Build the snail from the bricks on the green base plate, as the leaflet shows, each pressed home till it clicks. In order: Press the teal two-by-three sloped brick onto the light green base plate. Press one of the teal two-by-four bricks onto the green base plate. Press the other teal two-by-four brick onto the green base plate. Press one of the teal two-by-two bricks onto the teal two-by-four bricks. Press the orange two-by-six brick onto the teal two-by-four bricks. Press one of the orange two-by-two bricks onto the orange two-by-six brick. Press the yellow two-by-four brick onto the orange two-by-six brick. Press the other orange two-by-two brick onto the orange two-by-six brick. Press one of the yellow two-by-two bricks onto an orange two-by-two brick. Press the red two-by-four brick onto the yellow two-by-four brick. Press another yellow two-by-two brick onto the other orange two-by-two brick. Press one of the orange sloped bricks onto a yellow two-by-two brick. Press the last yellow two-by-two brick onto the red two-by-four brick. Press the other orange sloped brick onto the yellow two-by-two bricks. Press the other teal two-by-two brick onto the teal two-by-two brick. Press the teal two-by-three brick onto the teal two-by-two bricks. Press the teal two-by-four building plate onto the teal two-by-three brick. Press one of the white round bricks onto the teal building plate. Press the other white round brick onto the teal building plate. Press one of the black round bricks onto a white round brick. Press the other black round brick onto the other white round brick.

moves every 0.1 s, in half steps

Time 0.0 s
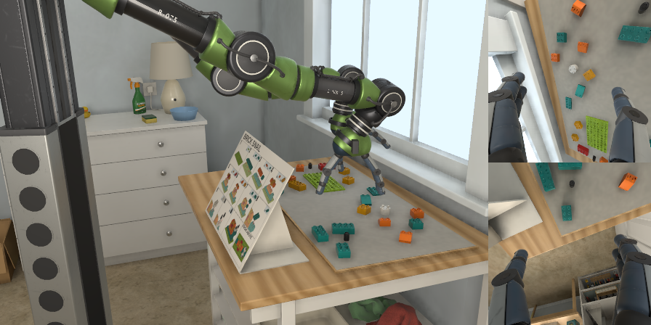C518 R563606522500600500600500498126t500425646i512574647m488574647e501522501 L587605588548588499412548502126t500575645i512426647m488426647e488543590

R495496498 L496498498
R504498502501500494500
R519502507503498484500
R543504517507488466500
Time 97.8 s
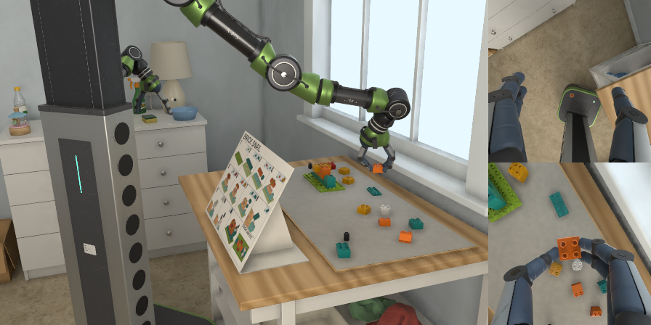C518 R604624615518594528598486484025t500479644i512521646m488521646e528542597 L403595739500598521596506473126t500575645i512426647m488426647e361574657

R438508584492364498500
R437506581493364501500
R439504580493364501500
R437502579492364503500
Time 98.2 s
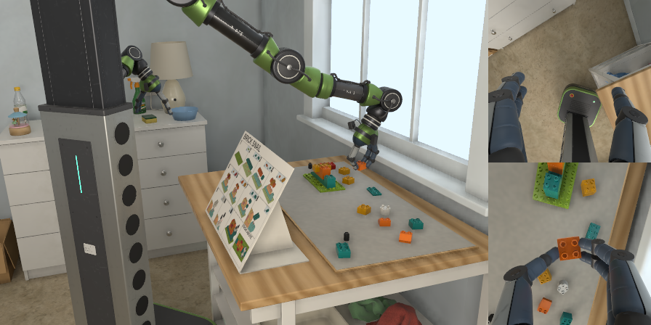C518 R594625628494595530580487559025t500479644i512521646m488521646e531539609 L403595739500598521596506473126t500575645i512426647m488426647e361574657

R437500579491364505500
R437498581490364507500
R438498584490366508500
R443496586491366509500
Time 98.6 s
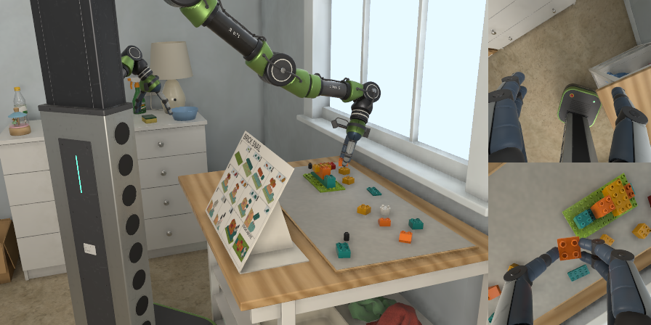C518 R583626642474596511515493599025t500479644i512521646m488521646e524543623 L403595739500598521596506473126t500575645i512426647m488426647e361574657

R451498592492366507500
R461498599494364504500t500523491m500477490
R471500608497364501500
R473504613497364501500
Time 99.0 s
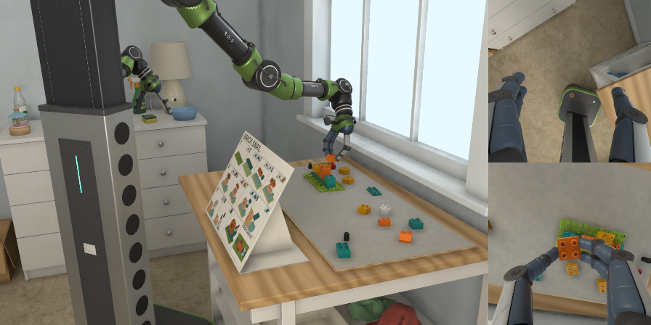C518 R577626658472595486441495580025t500478644i512521646m488521646e513549634 L403595739500598521596506473126t500575645i512426647m488426647e361574657

R470504614500366500500
R463506610500366500500
R455516598501374498500
R451524583501386498500
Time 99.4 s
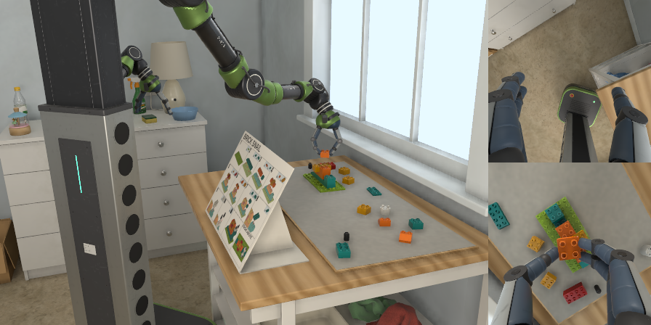C518 R572628676490595469402495517025t500478644i512520646m488520646e500556638 L403595739500598521596506473126t500575645i512426647m488426647e361574656

R459532560503412499500m500478491
R470532541503438499500
R484528521503466499500
R491522509
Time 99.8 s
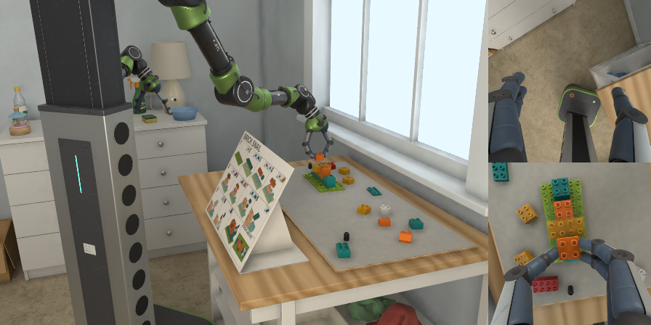C518 R567633683501595468402495482025t500478644i512520646m488520646e491561636 L403595739500598521596506473126t500575645i512426647m488426647e361574656

R496514500502496501500
hold
hold
R499498497
hold
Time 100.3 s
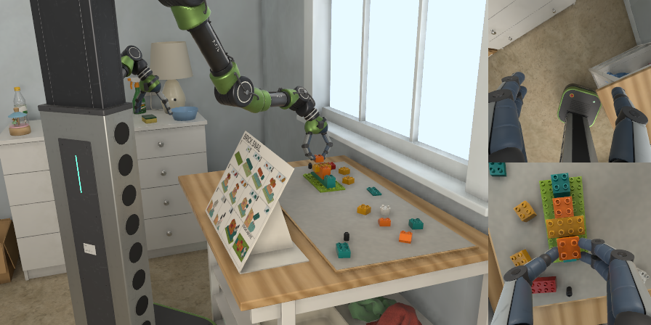C518 R567634683501595469402495481025t500478644i512520646m488520646e491561636 L403595739500598521596506473126t500575645i512426647m488426647e361574657

hold
hold
hold
R499498497
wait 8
R500502500
R501506503
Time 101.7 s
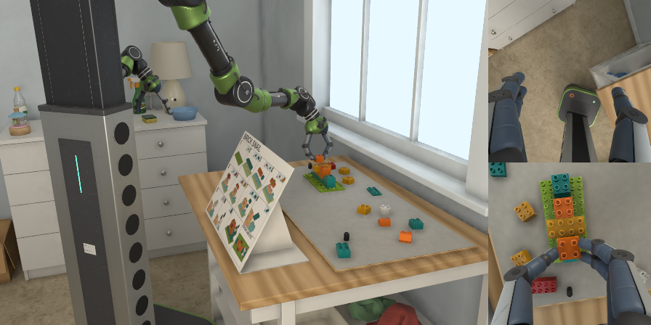C518 R567634683501595469402495481025t500478644i512520646m488520646e491561636 L403595739500598521596506473126t500575645i512426647m488426647e361574657

R501514503499498502500
R499520502
R499522497
R500520496
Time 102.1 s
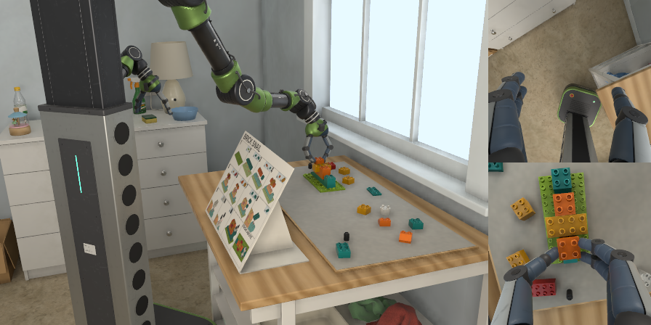C518 R568637683501595468402494481025t500478644i512520646m488520646e492560637 L403595739500598521596506473126t500575645i512426647m488426647e361574657

R500514496
R500510496
hold
R498502499
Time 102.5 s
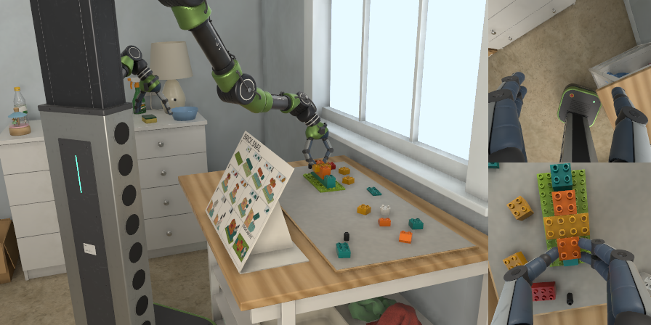C518 R568640683501595468402494481025t500478644i512520646m488520646e493559637 L403595739500598521596506473126t500575645i512426647m488426647e361574656

hold
R496504498
R496508498
R495514496
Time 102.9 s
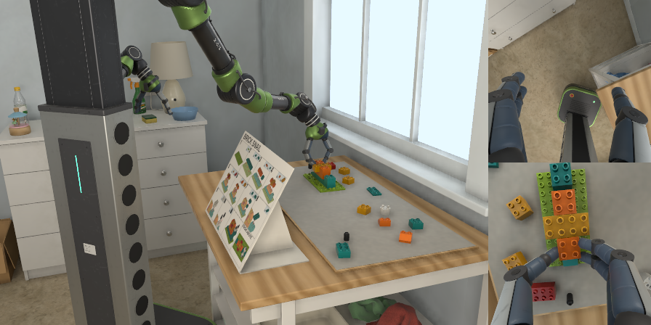C518 R568640683501595468402494481025t500478644i512520646m488520646e493559638 L403595739500598521596506473126t500575645i512426647m488426647e361574657

R494522495
R493528492
R493524492
R492524494t500527488i500480493m500480493
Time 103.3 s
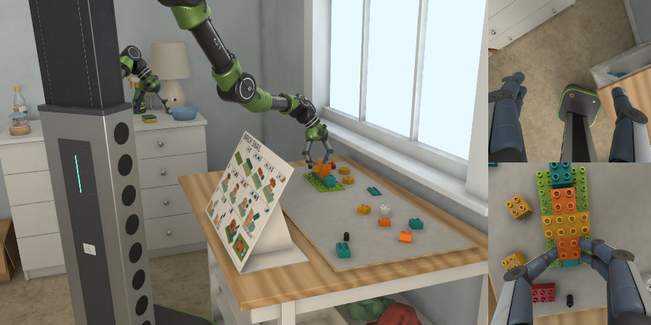C518 R568641683502595469402495481025t500478644i512520645m488520645e494559638 L403595738500598521596506473126t500575645i512426647m488426647e361574657

hold
Rt500528487i500479492m500479492
hold
Rt500528487i500478492m500478492
R494516495t500515495i500488497m500488497
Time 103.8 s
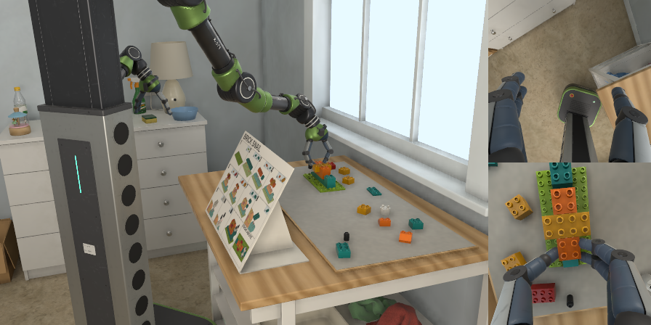C518 R568641683502595468402495481025t500478644i512520645m488520645e494559638 L403595738500598521596506473126t500575645i512426647m488426647e361574657

R497502497t500500501i500499500m500499500
R499496497t500499500i500501500m500501500
R501494498t500498500i500503500m500503500
R499478497t500497500i500503500m500503500
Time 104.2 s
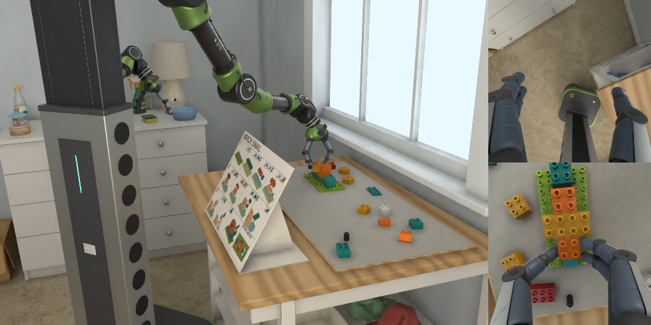C518 R568641683501595468402494481030t500476644i512523646m488523645e493559638 L403595739500598521596506473126t500575645i512426647m488426647e361574657

R499452497t500498500
R502438495503508499500t500497500i500505500m500504500
R512440488506520501500t500496501i500505501m500505501
R533450476513542501500
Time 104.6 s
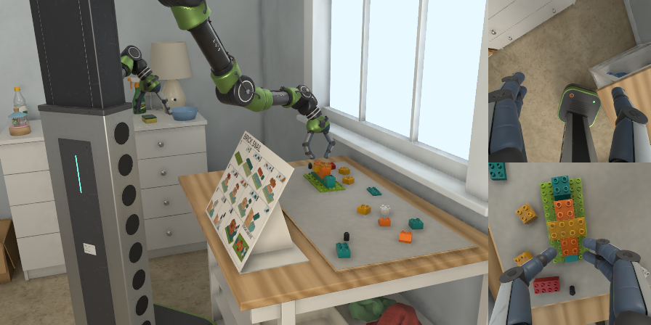C518 R569632682499596470401495487039t500471645i512528646m488527646e492561636 L403595738500598521596506473126t500575645i512426647m488426647e361574656

R558456460519570502500t500497501m500503501
R579462448526594501500i500502500
R589468440530610496500i500501500
R588474437530612492500
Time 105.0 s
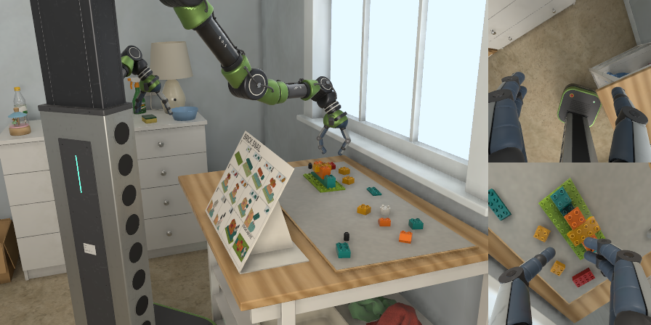C518 R582627674488599489408493538043t500469645i512530647m488529647e502555636 L403595739500598521596506473126t500575645i512426647m488426647e361574657

R580478440527604488500
R565482450521584488500
R545486464513562491500
R527490479507538494500
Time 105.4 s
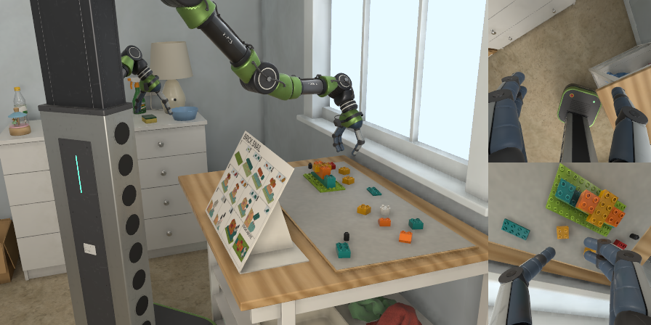C518 R593624667493600506435490575043t500469645i512530647m488529647e511550633 L403595738500598521596506473126t500575645i512426647m488426647e361574656

R511494490
R503496497501506498500
hold
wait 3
R496498498
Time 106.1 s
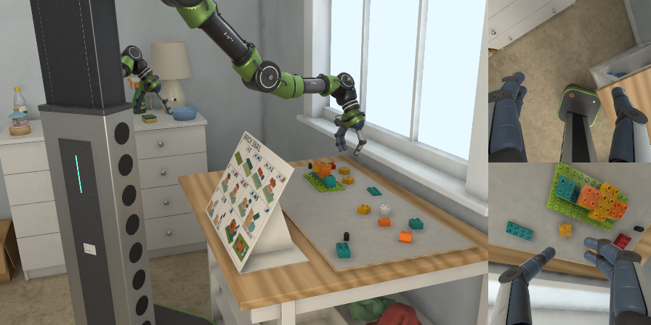C518 R594624666494600507439490578043t500469645i512530647m488529647e513549633 L403595739500598521596506473126t500575645i512426647m488426647e361574657

R496498500
hold
R496496500
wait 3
R496502498 L498504499
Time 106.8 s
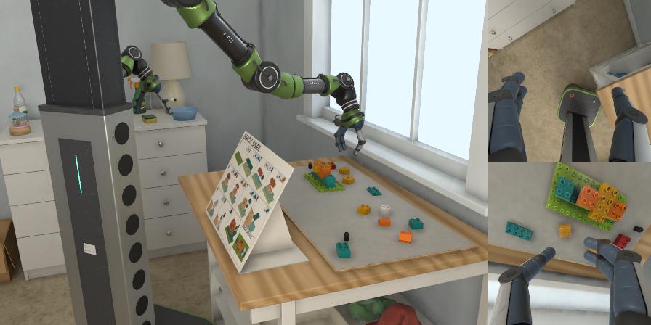C518 R593624666494600507439490578043t500469645i512530647m488529647e513549633 L403595739500598521596506473126t500575645i512426647m488426647e361574657

R498514499e502514501 L498516499e501516503
R498532499e502532501 L498534499e501534503
R498550499e504546502 L496552498e500550500
R498562499e504550502 L498564499e499554497
